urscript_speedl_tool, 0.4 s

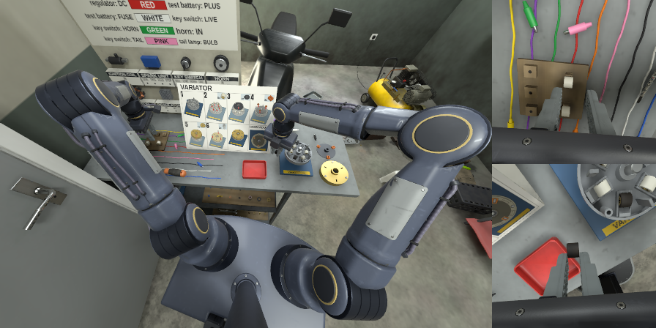R 125 552 393, 1 100 0, 83 -1 -56, 13. L -433 583 511, 0 100 0, 2 0 -100, 28. Base. Head 17 59. Camera 676, 0 85 52, 100 0 0

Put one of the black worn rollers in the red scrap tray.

speedl(in_tool([-0.128, -0.081, 0.066, 0.00, 0.00, 0.00]), a=5) # right
rq_move(230) # right
speedl(in_tool([0.000, 0.000, 0.000, 0.00, 0.00, 0.00]), a=5) # left
rq_move(189) # left
set_base([0.000, 0.000, 0.000])
set_head([0.00, 0.00])
